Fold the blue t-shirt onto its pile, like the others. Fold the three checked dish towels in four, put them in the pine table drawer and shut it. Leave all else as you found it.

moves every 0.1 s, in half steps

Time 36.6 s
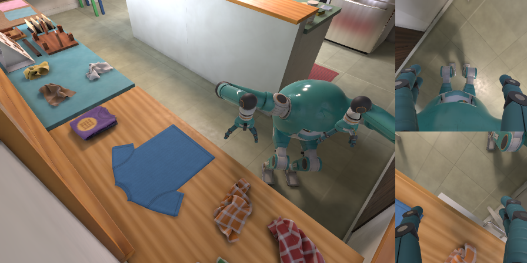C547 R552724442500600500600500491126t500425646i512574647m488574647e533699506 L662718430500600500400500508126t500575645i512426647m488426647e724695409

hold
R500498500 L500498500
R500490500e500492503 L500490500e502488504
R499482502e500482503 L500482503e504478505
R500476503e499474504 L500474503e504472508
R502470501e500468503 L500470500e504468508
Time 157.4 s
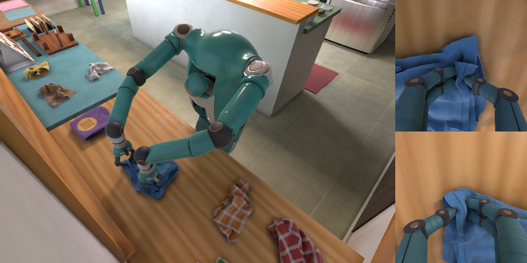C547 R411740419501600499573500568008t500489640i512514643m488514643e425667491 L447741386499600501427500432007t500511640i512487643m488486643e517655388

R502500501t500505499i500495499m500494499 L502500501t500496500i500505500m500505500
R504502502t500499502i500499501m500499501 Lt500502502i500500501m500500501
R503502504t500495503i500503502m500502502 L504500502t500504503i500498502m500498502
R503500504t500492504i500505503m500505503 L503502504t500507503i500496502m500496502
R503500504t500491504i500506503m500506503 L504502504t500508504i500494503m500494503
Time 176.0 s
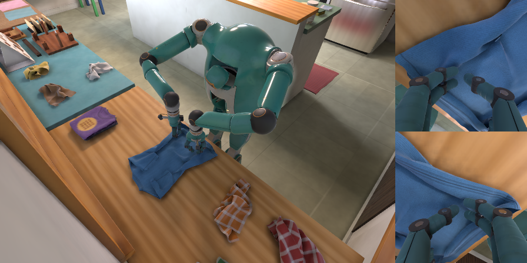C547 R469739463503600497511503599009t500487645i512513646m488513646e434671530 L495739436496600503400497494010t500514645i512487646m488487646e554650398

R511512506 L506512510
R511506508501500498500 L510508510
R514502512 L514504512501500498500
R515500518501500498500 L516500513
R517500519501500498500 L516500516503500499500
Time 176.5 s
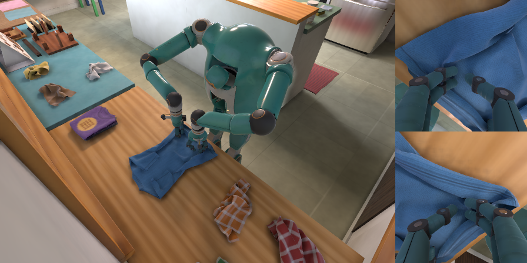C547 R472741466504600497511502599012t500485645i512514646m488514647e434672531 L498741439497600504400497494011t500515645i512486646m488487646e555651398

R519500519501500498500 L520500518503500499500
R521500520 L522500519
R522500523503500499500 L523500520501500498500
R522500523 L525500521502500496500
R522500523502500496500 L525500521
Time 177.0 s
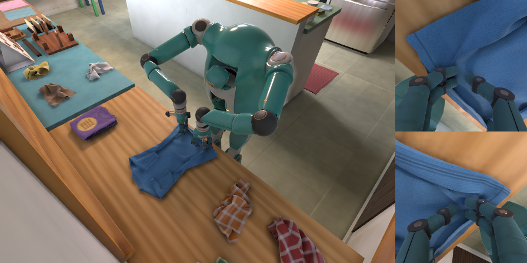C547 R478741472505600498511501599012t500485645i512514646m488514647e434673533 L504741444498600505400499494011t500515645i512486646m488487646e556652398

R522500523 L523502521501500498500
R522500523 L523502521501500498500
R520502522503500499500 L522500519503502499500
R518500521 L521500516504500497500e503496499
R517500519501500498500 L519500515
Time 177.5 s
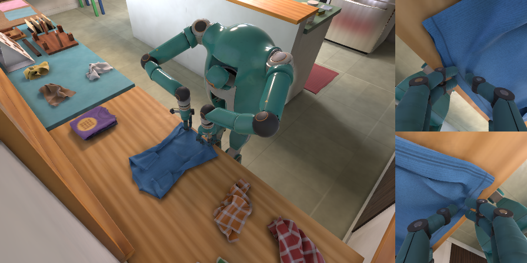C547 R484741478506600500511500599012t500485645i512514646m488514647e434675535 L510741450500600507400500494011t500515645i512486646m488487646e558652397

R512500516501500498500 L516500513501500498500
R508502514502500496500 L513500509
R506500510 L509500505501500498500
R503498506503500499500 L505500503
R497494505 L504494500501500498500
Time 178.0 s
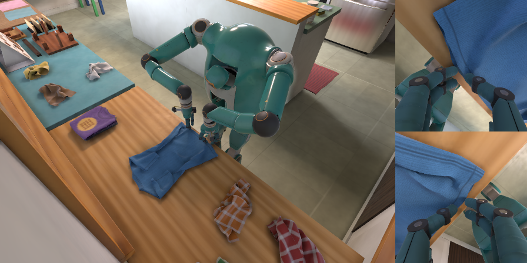C547 R486741481508600501511498599012t500485645i512514646m488514647e433675537 L513741452501600508400502494011t500515645i512486646m488487646e558652397

R494486503 L502484496
R489476503 L500474496
R486468504 L500468496
R485466503 L498466495
R483468502500498500500t500499500i500501500m500502500 L498466495500502500500t500502500i500499500m500498500
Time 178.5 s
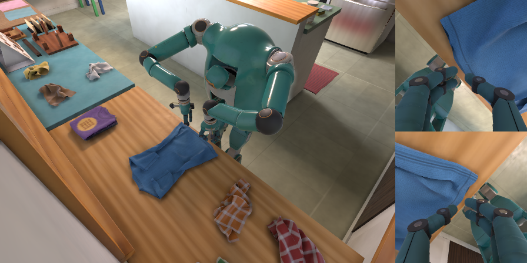C547 R483734482508600501512498599012t500485645i512514646m488514647e431671539 L513734451501600508400502494011t500515645i512486646m488487646e560648396

R479470500500490500500 L499470493500508500500
R477472497499484502500t500498500i500502500m500502500 L499472490499514502500t500502500i500498500m500498500
R473472492498480504500 L496474491497516501500
R470474488498480504500t500497500i500502500m500502500 L494474490497518501500t500502500i500497500m500498500
R464474483499480502500t500498500i500502500 L493476487497518501500i500498500
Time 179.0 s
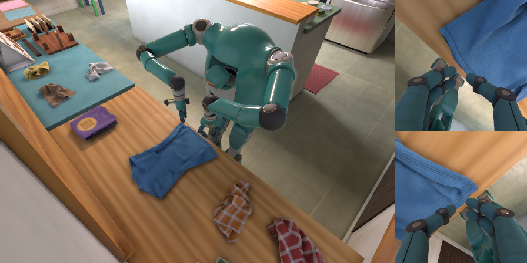C547 R476726481506600501497499600016t500483645i512516647m488516647e429664540 L513727449501600506400501506016t500517645i512484646m488484646e561642396

R459474480499480502500t500498500i500503500m500502500 L494476485497516501500t500502500i500497500m500497500
R454474475498480504500i500502500m500502500 L492476485497516501500t500502500
R450474470498480504500t500498500i500502500m500502500 L490476485497518501500t500502500i500498500m500498500
R447474469498480504500m500502500 L488478484497518501500t500502500e499476502
R443476467498480504500t500498500i500502500m500502500 L489478483497516501500t500502500i500498500m500498500
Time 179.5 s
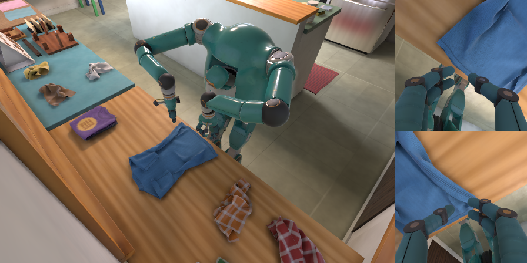C547 R463719474504600501478500598022t500480645i512519647m488519647e427658539 L510720444501600504402501522022t500520645i512481646m488481646e562636396

R437476461498480504500t500498500m500502500 L488478480496516503500
R434476457499480502500t500498500i500503500m500502500 L488478480496518503500t500502500i500498500m500497500
R432476454498480504500t500498500i500502500m500502500 L486478479497518501500t500502500i500498500
R428476452498480504500t500498500i500502500m500502500 L485480478497516501500t500503500i500498500m500498500
R425476450498480504500t500498500m500502500 L486480476497516501500t500502500i500498500
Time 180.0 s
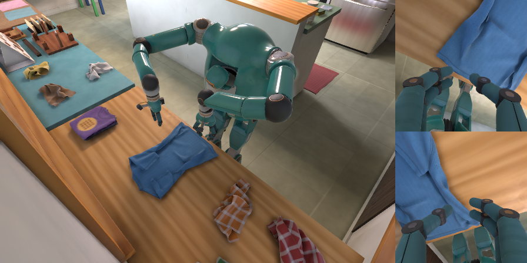C547 R445712462501600501460500592028t500477646i512522647m488522647e428652534 L507714439500600501407500538028t500523645i512478647m488478646e563632396

R429478450498482504500i500501500 L486482479497516501500m500499500
R455486469498488504500 L492488486499510502500
R485496490 L498496495500504500500
L500500500
hold
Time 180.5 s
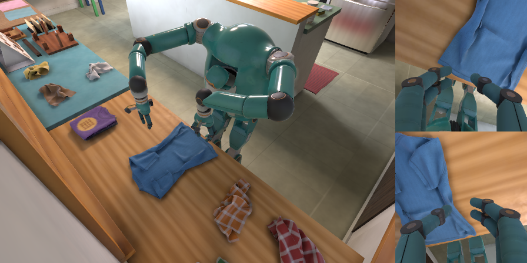C547 R435709455500600500452500588030t500476646i512523647m488523647e430650529 L505712436500600500411500545030t500524645i512477647m488477646e563631396

hold
hold
R496508477499496502500 L482506529500506500500
R493518455496490503500 L463514560500512500500t500499500i500501500
R493524446496488503500 L455518569500516500500
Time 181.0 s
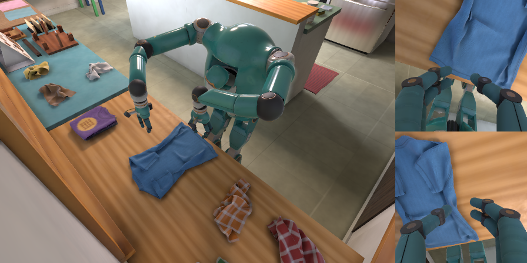C547 R434712449499600498448501586030t500476646i512523647m488523647e431651525 L500714444500600500413500550029t500524645i512477647m488477646e556632398

R494522449496490503500 L456516565500516500500e428510531
R495522451495488502500 L459516562499514502500
R495522454495488502500 L463518560499514502500m500501500
R495522459494488503500 L465520556500516500500
R495522459494490503500t500499500i500501500m500501500 L464520553502516501500
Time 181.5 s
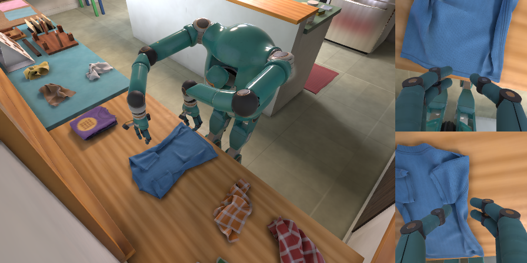C547 R432718436497600494439503579030t500476646i512523647m488523647e437654515 L489719460500600499422500562028t500523645i512478647m488478646e538637407

R495524463495490502500 L468520551502516501500
R498524467495488502500 L470520547500516500500
R499524472495488504500 L473522542500514500500
R500524475495490504500 L474522538499514502500
R500524475496494503500 L474522536
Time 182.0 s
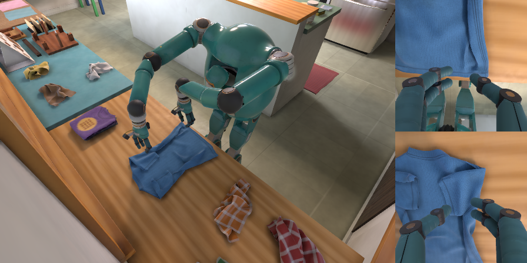C547 R431724428496599490432505573032t500475646i512524647m488524647e443657508 L481724472500600499431500572028t500523645i512478647m488478646e527642417

R500526479 L476522535
R501526482499500502500 L478524531
R501526482 L479524530
R501524482499500502500 L481526526
R501526485 L484526525
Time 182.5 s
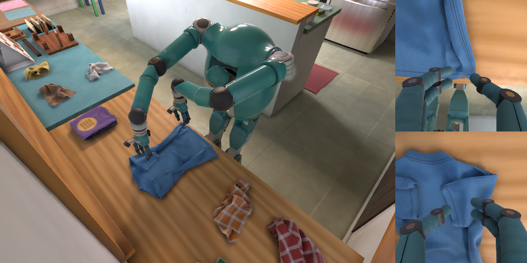C547 R431731423495599489431504572032t500475646i512524647m488524647e450661502 L475731480500600499431500572028t500523645i512478647m488478646e521647426

R501526489501500503500 L486528522
R504524493 L486526517
R503514495 L492516511
R501506498499500502500
hold
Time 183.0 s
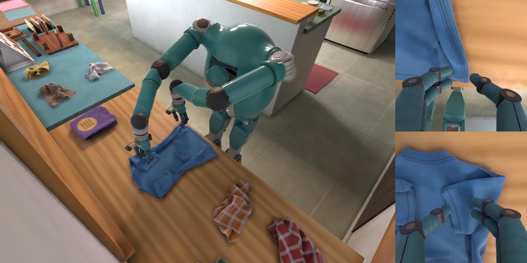C547 R432735421493599489431503572032t500475646i512524647m488524647e454663499 L473735483500600500431500572028t500523645i512478647m488478646e518651430

hold
L501508498
L501516498
L500520500
L500520500
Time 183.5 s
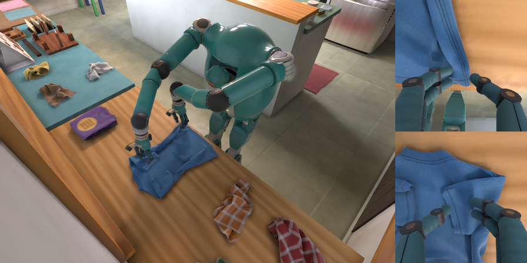C547 R432735422493599489431503572032t500475646i512524647m488524647e453663499 L473739483500600499431500572028t500523645i512478647m488478646e518653430

L500520500
L500518500
hold
hold
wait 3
L500502500
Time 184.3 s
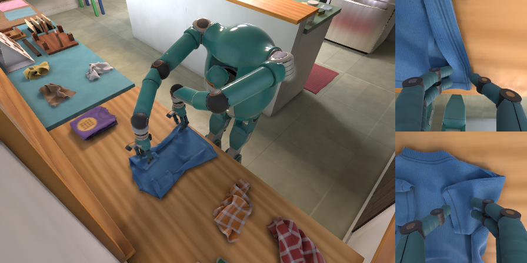C547 R432735422493599489431503572032t500475646i512524647m488524647e453663499 L473742483500600500431500572028t500523645i512478647m488478646e518655431

L500504500
L500506500
hold
L500504500
L500506500
Lt500498500i500502500m500501500
L501504498t500491497i500507498m500507498
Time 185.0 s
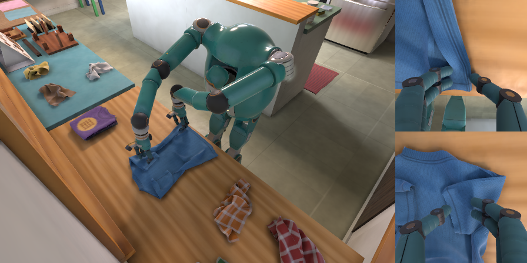C547 R432735422493599489431503572032t500475646i512524647m488524647e453663499 L473743483500600499431500572027t500523645i512478646m488478646e518656431

L502504496t500498500i500501500m500501500
Lt500489496i500509498m500509498
L503504499t500480492i500516495m500516495
L504504497t500474487i500521492m500521492
Lt500480490i500517493m500517493
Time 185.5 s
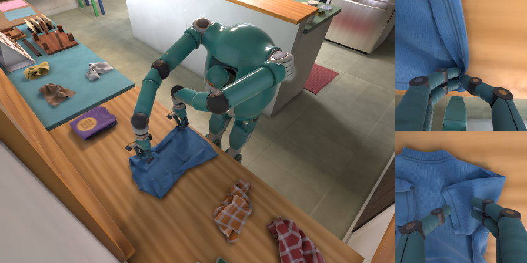C547 R432735422493599489431503572032t500475646i512524647m488524647e453663499 L474743482500600499431500572000t500505639i512492643m488492643e518656430

L502502496t500487494i500512495m500512495
Li500512496m500512496
L501504498t500489495
L504504497t500485492i500515494m500515494
hold
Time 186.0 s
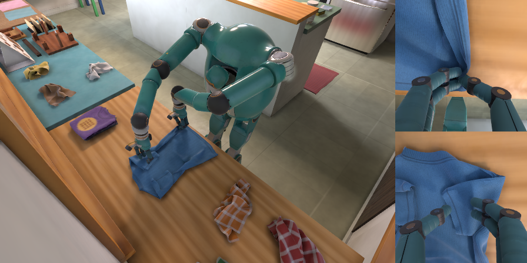C547 R432735422493599489431503572032t500475646i512524647m488524647e453663499 L474743482499600500431500572000t500504640i512493644m488493644e519656430

L504506497t500483490i500516493m500516493
L504504497t500482490
L505506496i500516492
Lt500481489m500516492
L504504497i500516492
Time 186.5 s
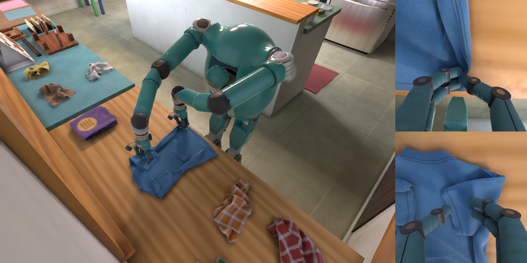C547 R432735422493599489431503572032t500475646i512524647m488524647e453663499 L475743481499600500431500572000t500504641i512494644m488493644e519656429

hold
hold
L501506498
hold
L501504498
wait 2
L504498497502502501500
L505492496505502503500
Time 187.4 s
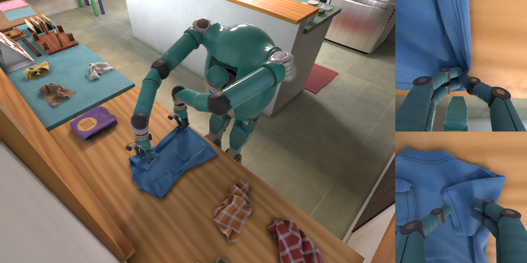C547 R432735422493599489431503572032t500475646i512524647m488524647e453663499 L475743481499600500431499573000t500504641i512494644m488493644e520656428

L503488495505500503500m500517492
L504486497505500503500t500481489
L505486496504500505500i500517492
L506486494504500505500i500517491
L507486492508500507500t500481488i500518491m500518491
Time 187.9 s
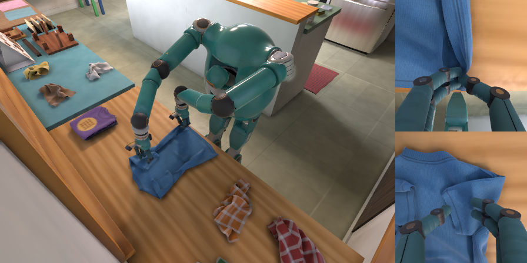C547 R432735422493599489431503572032t500475646i512524647m488524647e453663499 L476739480495600505432494573000t500504641i512493644m488493645e523654424

L509484491511500508500
L512486486513500509500
L515486485512500511500t500480488
L516490484510500510500
L515494485511500508500
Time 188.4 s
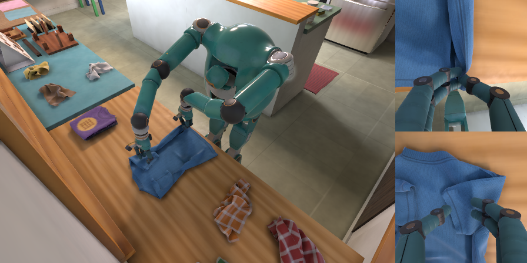C547 R432735421493599489431503572032t500475646i512524647m488524647e453663499 L479735476486598515433480571000t500504641i512494645m488493645e532653414

L515498485513500509500
L515500485512500511500
L514502483510500510500
L515504485510502510500
L515504485512502511500
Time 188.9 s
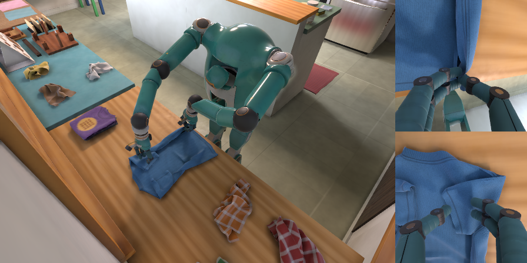C547 R432735422493599489431503572032t500475646i512524647m488524647e453663499 L483735472477594525436466569000t500504641i512493645m488493645e543655405

L514504487512500511500
L511504488510498507500
L511506488508500507500
L510506490508500507500
L509508491506500506500
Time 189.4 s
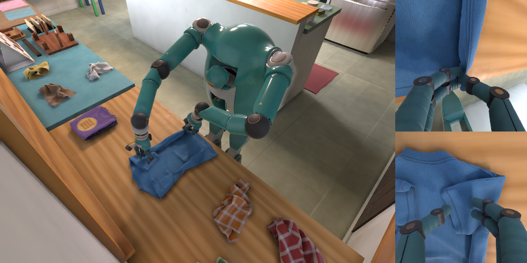C547 R432735422493599489431503572032t500475646i512524647m488524647e453663499 L486736470470590532439456565000t500504641i512493645m488493645e553659400

L507508492506500506500
L507508492506500506500
hold
L503504499502500501500
hold
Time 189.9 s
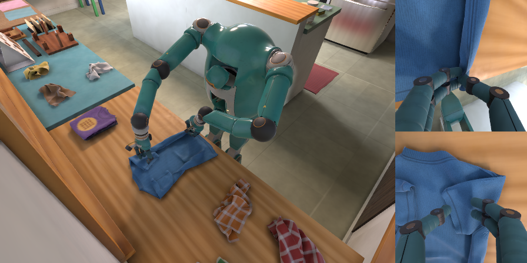C547 R432735422493599489431503572032t500475646i512524647m488524647e453663499 L488738468466587537441450563000t500504641i512493645m488493645e557661399

hold
L498498499
hold
R500502500
R498508499
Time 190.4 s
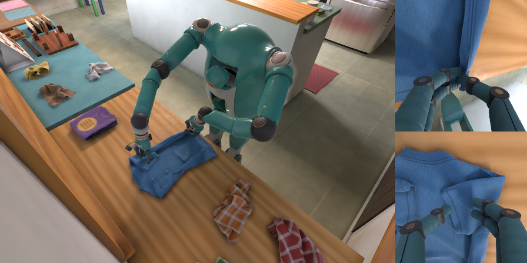C547 R432735422493599489431503572032t500475646i512524647m488524647e453663499 L487738468466587537441450563000t500504641i512493645m488493645e557661399

R497514496499502502500
R497518496
R497518496497500501500
R497516496
R499514497499500502500
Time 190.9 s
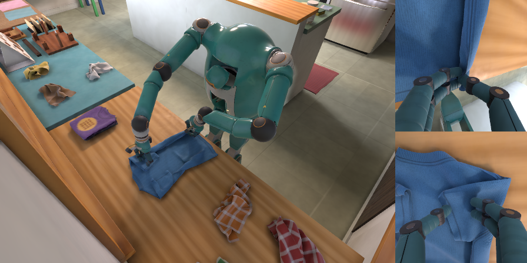C547 R431740421492599488431504573032t500475646i512524647m488524647e456665497 L487738468466587537441450563000t500504641i512493645m488493645e557661399

R501510498498500504500
R499506497t500501500i500499500m500499500
R499504497t500506499i500495499m500495499
R502502496498500499500t500513496i500490497m500490497
R504502497t500521491i500483494m500483494
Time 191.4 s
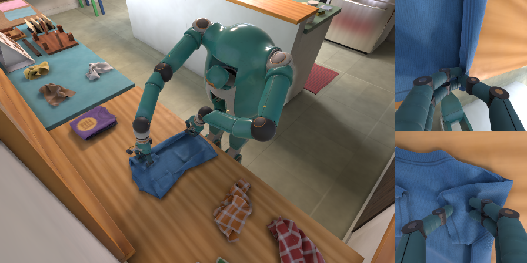C547 R431741420491599487431503573022t500481644i512519646m488520646e456666497 L487738468466587537441450563000t500504641i512493645m488493645e557661399

Rt500524489i500481493m500480493
R502500496t500515494i500487496m500486496
R502500496t500504500i500495499m500494499
R505500496t500498504i500499502m500500502
R504500497497500501500t500497504i500500502m500501502
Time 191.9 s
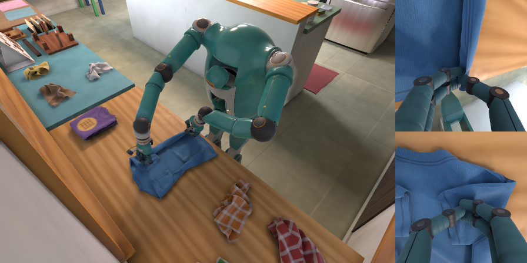C547 R432741419491599487431504573000t500497639i512506642m488505642e457666497 L487738468466587537441450563000t500504641i512493645m488493645e557661399

R504500497t500495503i500502502m500502502
R502502496t500492504i500505502m500505502
Rt500490505i500507503m500506503
R504500497t500494503i500504502m500504502
R504500497t500502499i500498500m500499500
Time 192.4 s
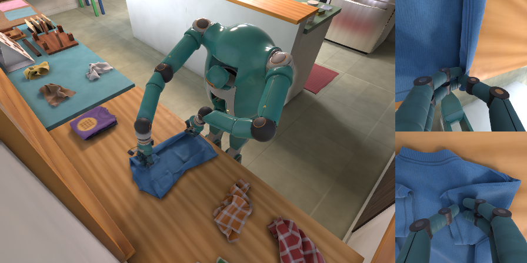C547 R433741418491599485431504573006t500487645i512512646m488510646e457666497 L487738468466587537441450563000t500504641i512493645m488493645e557661399

R502502496t500510496i500492497m500494498
R502502496498500499500t500517492i500487494m500488495
Rt500522487i500482491m500482491
Rt500519488i500484492m500483492
R501500498t500517489
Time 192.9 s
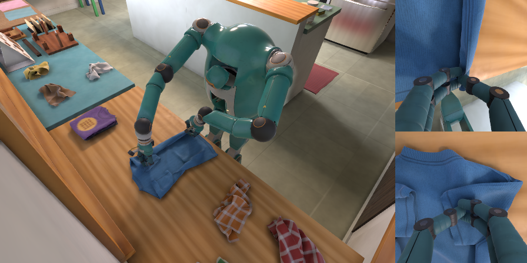C547 R433742418491598485431505573000t500499640i512503643m488503643e458666496 L487738468466587537441450563000t500504641i512493645m488493645e557661399

Rt500493506i500504504m500504504
Rt500494506i500503504m500502504
Rt500496504i500501503m500500503
Rt500502502i500497501m500497501
R500500500t500504500i500495500m500496500
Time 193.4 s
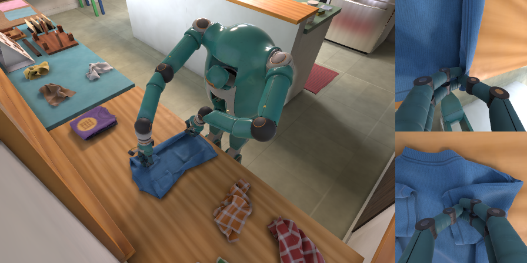C547 R433741418491598485431505573000t500495645i512505647m488503647e458666496 L487738468466587537441450563000t500504641i512493645m488493645e557660399

R500498500t500504498i500496498m500496498 L500500500496500498500t500486492i500514493m500514493
R500494500t500514492i500488494m500488494 L500498500494500494500t500489494i500511495m500511495
R499490502502500501500t500511494i500491495m500491495 L500498500492500493500t500491496i500509496m500509496
R497486501t500505498i500496498m500496498 L500498500492500493500t500499500i500502499m500502499
R499486502t500492500i500507500m500508500 L501498498492500493500t500508503i500495501m500495501
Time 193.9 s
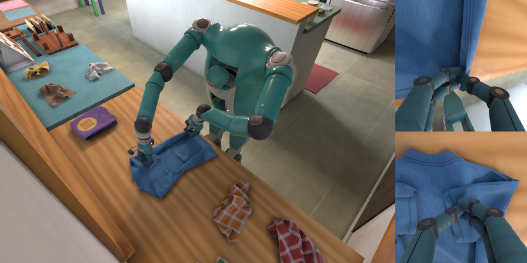C547 R433740418491599485431504573000t500497645i512503646m488502646e457665496 L488738468469589533439455565000t500504642i512493645m488493645e554659400

R498486504t500495500i500503500m500504500 L501498498491500491500t500509504i500495502
R497488505t500490500i500509500m500509500 L500500500491500491500t500513503i500492501m500492501
R500486504503500499500t500497501i500503501m500503501 L500500500492500493500t500506502i500496501m500496501
R500486504t500494500i500507500m500507500 L500500500492500493500t500505500i500495500m500495500
R501484503t500498500i500503500m500503500 L500500500490498493500t500501500i500498500m500498500
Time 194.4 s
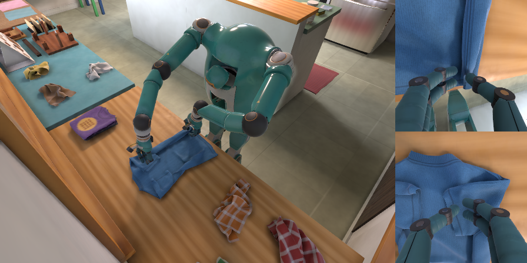C547 R433735419491599487431504573005t500488645i512511647m488510647e455663498 L488738468476594525436466568014t500516646i512485647m488485646e549657402

R497484505502500501500t500495500i500505500m500506500 L500500500490498493500t500504500i500496500m500496500
R498482508503500499500t500498500i500502500m500503500 L500500500490500493500t500502500i500498500m500498500
R500482509504500497500t500496500i500504500m500505500 L501502498491500491500t500504500i500496500m500496500
R500480512504500497500t500498500i500502500m500502500 L501504498491500491500t500501500i500498500m500498500
R503478515505498498500t500495500i500505500m500504500 L502504501491500491500t500504500i500496500m500496500
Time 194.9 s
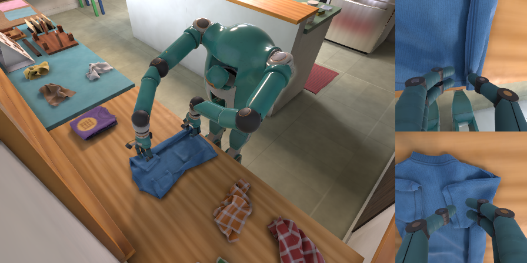C547 R433731421492599489431503573016t500483645i512516646m488516646e452660500 L488738467484597517433477571022t500520646i512481647m488481646e543655405

R501478519t500498500i500503500m500502500 L502504501490500493500t500502500i500498500m500498500
R501480519503500499500t500496500i500505500m500504500 L502504501492500493500t500504500i500496500m500496500
R502482517505500498500i500502500m500502500 L503504499490500493500t500501500i500498500m500498500
R504484514505500498500t500496500i500504500m500504500 L503504499491500491500t500503500i500496500m500496500
R504486514504500497500t500498500i500502500m500502500 L501504498491500491500t500501500i500499500m500499500
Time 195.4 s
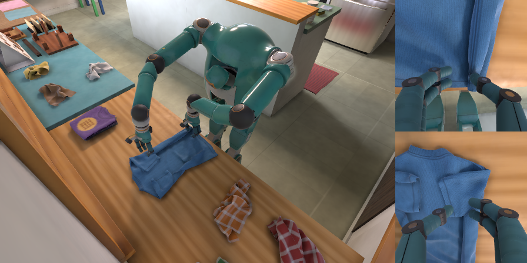C547 R434725426493599493431500572026t500478645i512521647m488520647e447657503 L489739467491599509432488572030t500524646i512477647m488477646e538654409

R501488514504500497500t500497500i500503500m500503500 L504504497492500493500
R502492513 L505502496496500495500t500499500i500502500m500501500
R501494510501500498500i500502500m500502500 L507502495497500496500t500496499m500502500
R501494510504500497500t500498500i500502500m500502500 L508502493496500498500t500498500i500501500m500501500
R503494511 L509502491496500498500t500495498i500503499m500503499
